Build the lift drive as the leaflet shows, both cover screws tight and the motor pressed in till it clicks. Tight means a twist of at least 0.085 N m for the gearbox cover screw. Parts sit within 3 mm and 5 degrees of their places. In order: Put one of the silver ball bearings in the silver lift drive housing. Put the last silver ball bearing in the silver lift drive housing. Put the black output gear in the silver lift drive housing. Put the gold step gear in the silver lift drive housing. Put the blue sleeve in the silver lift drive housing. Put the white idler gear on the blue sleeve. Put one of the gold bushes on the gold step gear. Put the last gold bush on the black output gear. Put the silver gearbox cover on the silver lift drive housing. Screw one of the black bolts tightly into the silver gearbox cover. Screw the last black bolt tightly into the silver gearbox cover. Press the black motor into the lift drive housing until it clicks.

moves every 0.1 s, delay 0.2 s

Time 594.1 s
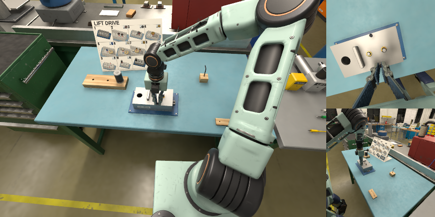C557 R492649359500600501595500469009e557530327

R499500500500556499500e482485493
R499500500500556499500
R499500500500555500500
R499500500500556500500
R498500501500557499500e481489492
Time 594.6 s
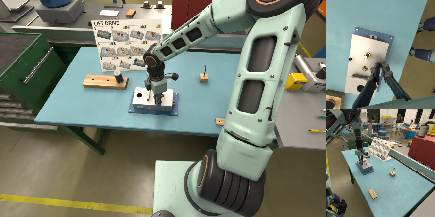C557 R492649359500600501522501402009e547522323

R498500501500557499500
R499501501500557500500
R499501501500555500500
R499501501501555500500
R499501502501557499500e482493493
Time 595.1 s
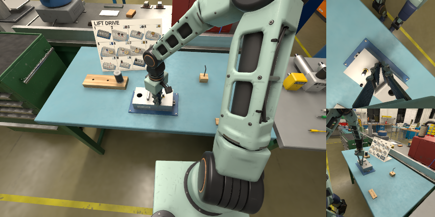C557 R492649359500600500426501432009e537516318

R499501502500557500500
R499501502500556500500
R500501502500556499500
R500501502501557499500
R500501502501557499500
